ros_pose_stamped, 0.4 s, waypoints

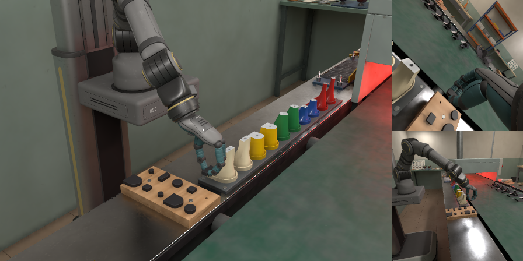R 549 -264 851, 0 0 -100, 100 1 0, 8, tips 13 29 104, 20 50 105, 5 49 105. Base. Camera 966 -828 1277, -56 70 -44, 78 62 0
pose: {position: {x: 0.5485, y: -0.2638, z: 0.8509}, orientation: {x: 0.705, y: 0.709, z: 0.000, w: 0.000}}
gripper: {position: 0.0082}
thumb: {thumb_x: 0.0129, thumb_y: 0.0288, thumb_z: 0.1037}
index: {index_x: 0.0201, index_y: 0.0498, index_z: 0.1048}
middle: {middle_x: 0.0047, middle_y: 0.0494, middle_z: 0.1046}
base: {forward: 0.0000, left: 0.0000, turn_left: 0.000}

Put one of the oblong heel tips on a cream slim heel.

pose: {position: {x: 0.5369, y: -0.1930, z: 0.8891}, orientation: {x: 0.709, y: 0.705, z: 0.001, w: -0.007}}
gripper: {position: 0.0000}
thumb: {thumb_x: 0.0140, thumb_y: 0.0428, thumb_z: 0.0989}
index: {index_x: 0.0190, index_y: 0.0436, index_z: 0.1026}
middle: {middle_x: 0.0044, middle_y: 0.0434, middle_z: 0.1017}
base: {forward: 0.0000, left: 0.0004, turn_left: 0.000}
